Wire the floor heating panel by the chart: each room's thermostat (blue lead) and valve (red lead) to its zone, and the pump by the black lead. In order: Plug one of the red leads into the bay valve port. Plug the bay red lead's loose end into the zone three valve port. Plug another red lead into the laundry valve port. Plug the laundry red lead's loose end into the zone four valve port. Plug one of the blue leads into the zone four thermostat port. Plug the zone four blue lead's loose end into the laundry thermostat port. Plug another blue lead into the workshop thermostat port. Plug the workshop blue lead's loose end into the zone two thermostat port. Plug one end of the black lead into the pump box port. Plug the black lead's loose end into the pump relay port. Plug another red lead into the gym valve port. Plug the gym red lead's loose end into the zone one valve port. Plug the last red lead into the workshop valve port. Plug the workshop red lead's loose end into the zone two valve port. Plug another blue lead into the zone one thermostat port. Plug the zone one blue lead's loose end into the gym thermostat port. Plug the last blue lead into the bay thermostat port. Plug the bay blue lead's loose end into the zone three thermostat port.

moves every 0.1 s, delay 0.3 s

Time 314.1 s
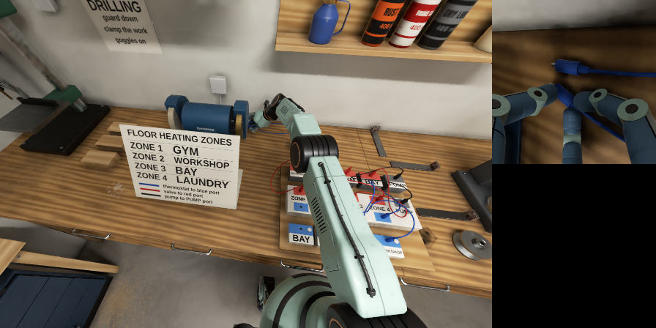C556 R510665428452580537564560452014t500474646i509504644m491503644e547593320

R500488500
R500480500
R500478500
R500484500
hold
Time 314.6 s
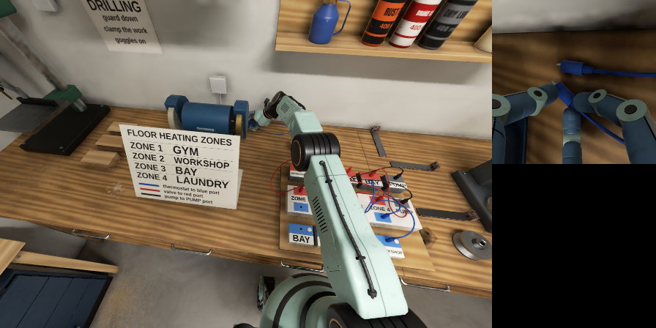C556 R510661427452580537564560452014t500474646i508504644m490503645e547591320

hold
hold
Rt500505500i492498496m508498497
Ri491497496m509497496
Ri490496495m510497495
Rm510497495
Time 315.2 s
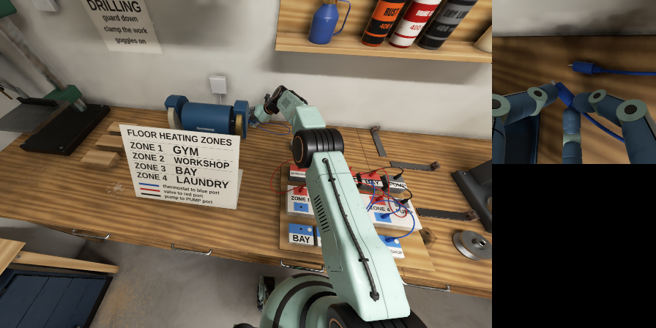C556 R510656427452580537564560452014t500474646i508504644m490503645e547587320

Ri490498496
Ri491499496m510499496
hold
hold
hold
